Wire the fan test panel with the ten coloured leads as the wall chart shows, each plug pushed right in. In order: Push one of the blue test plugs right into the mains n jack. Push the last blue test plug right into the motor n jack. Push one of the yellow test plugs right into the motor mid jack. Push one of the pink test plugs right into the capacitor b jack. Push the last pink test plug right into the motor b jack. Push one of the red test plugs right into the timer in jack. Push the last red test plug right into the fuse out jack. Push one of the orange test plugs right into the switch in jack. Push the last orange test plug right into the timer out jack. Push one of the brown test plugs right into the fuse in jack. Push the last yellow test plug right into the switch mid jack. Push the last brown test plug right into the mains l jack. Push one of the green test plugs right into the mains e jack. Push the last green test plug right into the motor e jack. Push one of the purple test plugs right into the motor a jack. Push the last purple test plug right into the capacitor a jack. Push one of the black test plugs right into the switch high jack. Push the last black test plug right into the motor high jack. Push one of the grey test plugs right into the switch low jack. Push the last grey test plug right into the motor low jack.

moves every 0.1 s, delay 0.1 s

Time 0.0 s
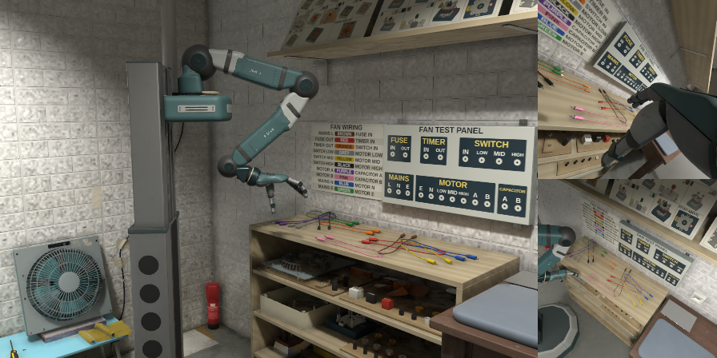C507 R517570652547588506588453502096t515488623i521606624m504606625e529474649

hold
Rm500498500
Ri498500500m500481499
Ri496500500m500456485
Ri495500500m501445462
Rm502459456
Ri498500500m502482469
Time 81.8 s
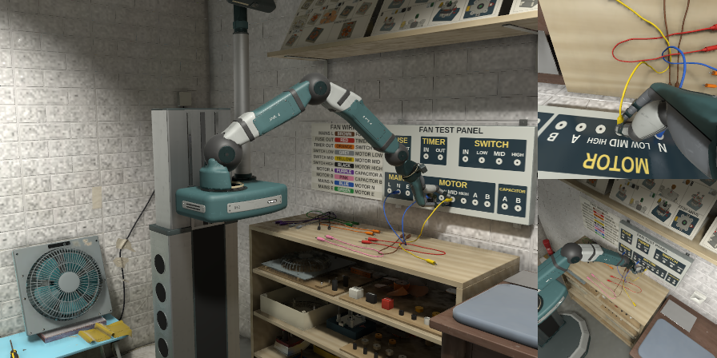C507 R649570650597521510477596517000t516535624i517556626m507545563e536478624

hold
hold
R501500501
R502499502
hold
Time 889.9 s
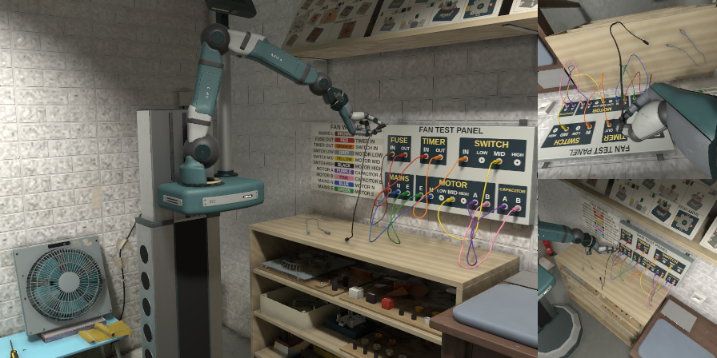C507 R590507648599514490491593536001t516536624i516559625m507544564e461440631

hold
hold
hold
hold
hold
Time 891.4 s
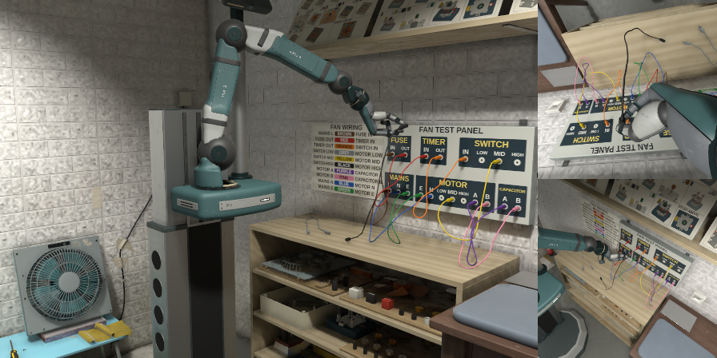C507 R606507630599514491491593536001t516536624i516559625m507544564e475440614

B566500502
B568500502
B568500502
B565500502
B561500502
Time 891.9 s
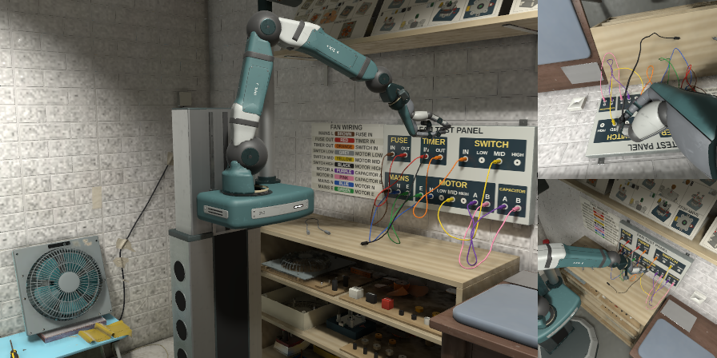C507 R630507603599514491490593536001t516536624i516559625m507544564e498440587

B556500502
B550500502
B543500501
B533500501
B523500501
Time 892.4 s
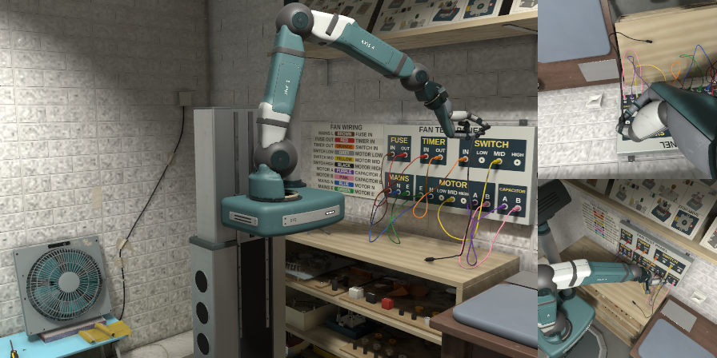C507 R648508583599514492490593536001t516536624i516559625m507544564e517440565

B513500500
hold
hold
hold
hold
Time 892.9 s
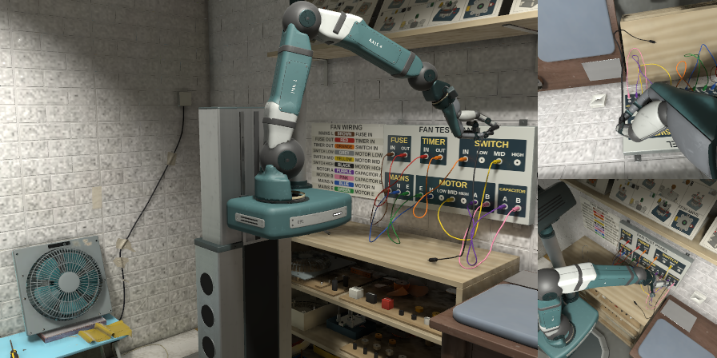C507 R650507580599514492490593536001t516536624i516559625m507544564e522440560

hold
hold
hold
hold
hold
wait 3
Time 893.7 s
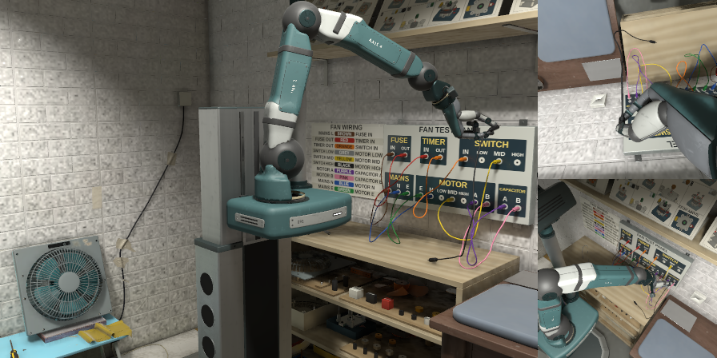C507 R650507580599514492490593536001t516536624i516559625m507544564e521440560

R507507505499499502500
R516516511497497504500
R525525517496495505500
R530529521495494506500
R531531525495494507500
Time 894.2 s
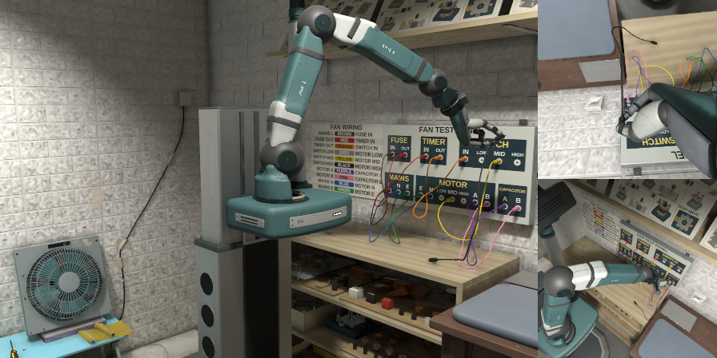C507 R658516585598520496483593531001t516536624i516559625m507544564e531442562

R531531529496494508500t500507498i501492498
R529529533497495508500t500509497i501490497
R526525535498496507500t500510497i501489497
R521518532499496505500t501509497i501491497m500501499
R518512526499497503500t501507498i501492498
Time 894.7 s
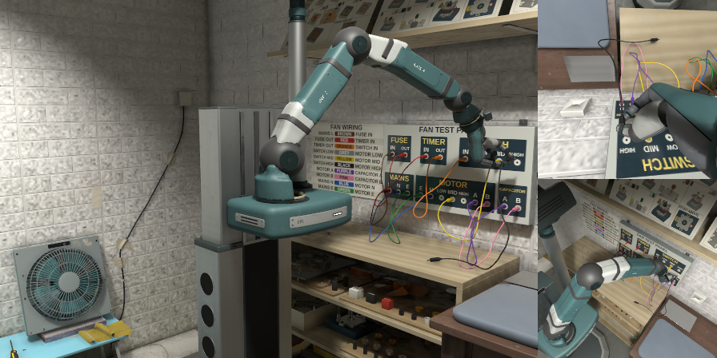C507 R674531602594533504467591523000t515536624i516559626m507544563e554454571

R512506518500498501500t501506498i501494498
R508502511
R503500505m500500501
hold
hold
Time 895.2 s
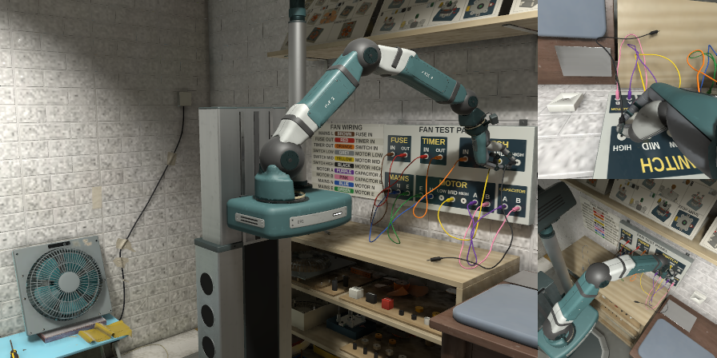C507 R679534609593535506464591522001t515536623i516559626m507545563e562460576

hold
hold
hold
hold
hold
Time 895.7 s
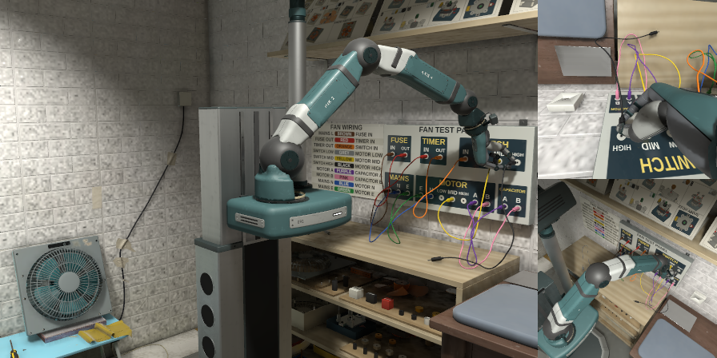C507 R679534609593535506465591522001t515536623i516559626m507545563e561460576

hold
hold
R501499501498498502500
R502499501497497503500
R503500501498498503500
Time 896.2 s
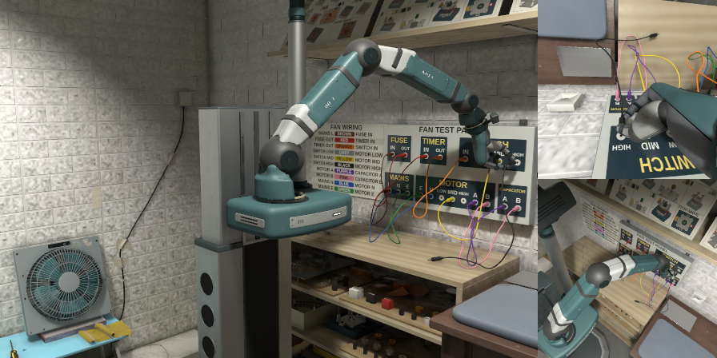C507 R680534609593537507463591520001t515536623i516559626m507545563e562460576

R503499501
R501499501500500500500
hold
hold
hold
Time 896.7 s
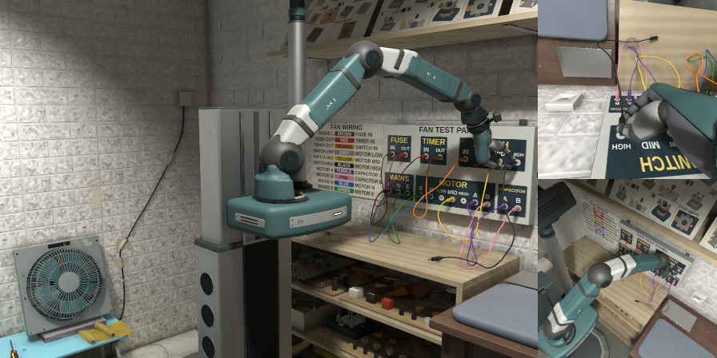C507 R680534610592538507461590519001t515536623i516559626m507545563e563462576

hold
hold
hold
hold
hold
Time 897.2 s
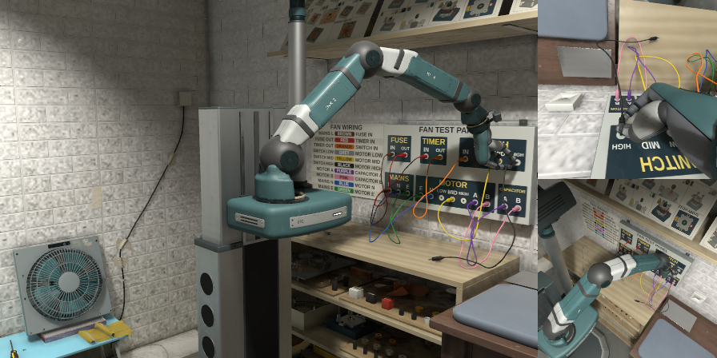C507 R680534610592538507461590519001t515536623i516559626m507545563e563462576

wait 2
R500500500
hold
R501500501t501505499m500499501
R502500502
R502500502i501494499
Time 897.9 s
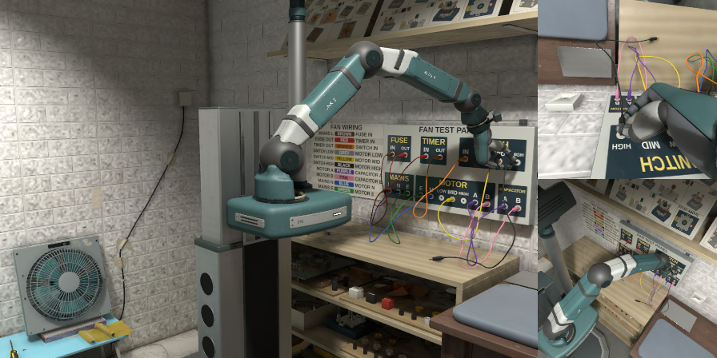C507 R681534610592538507461590519001t515536624i516559625m507545564e563462576

R502500501t500504499i501493498m499500501
R501500501
hold
hold
hold
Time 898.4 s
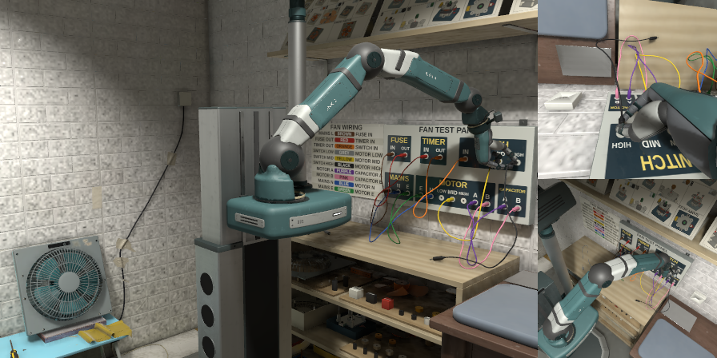C507 R681534610592538508461590519001t515535624i516558625m506544565e564463577

hold
hold
hold
hold
R501500501
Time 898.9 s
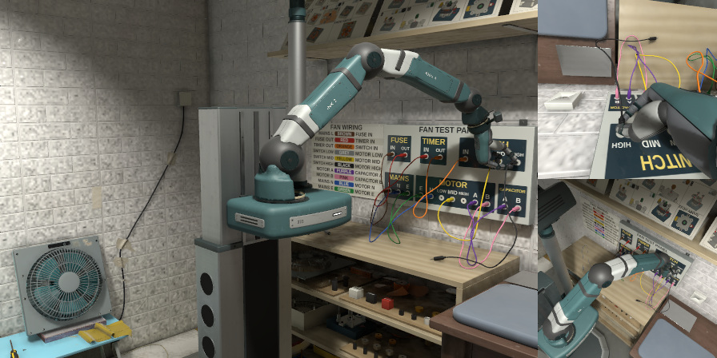C507 R681534610592538508461590519001t515535624i516558625m506544565e564463577

R502500501
R502500501t500506498
R503500501t500507498i501492498
R503500502t500508498i501491497m500500499
Rt501509498i502490497
